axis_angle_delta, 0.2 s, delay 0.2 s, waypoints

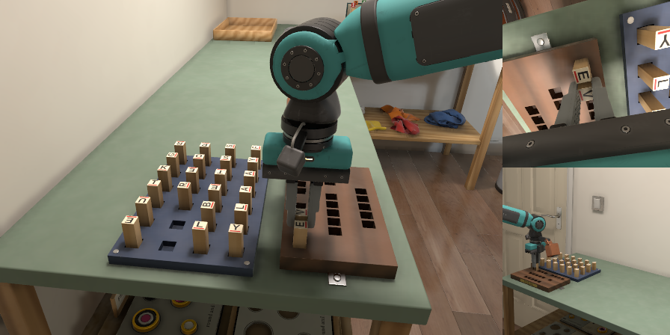R 634 342 39, 0 0 -100, 65 76 0, 17. Camera 299 655 371, 72 -49 -49, -56 -83 1

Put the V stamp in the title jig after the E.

position: 0.0 -0.1 -0.6; rotation: -0.63 0.58 -0.52 0.2; gripper: 0.0
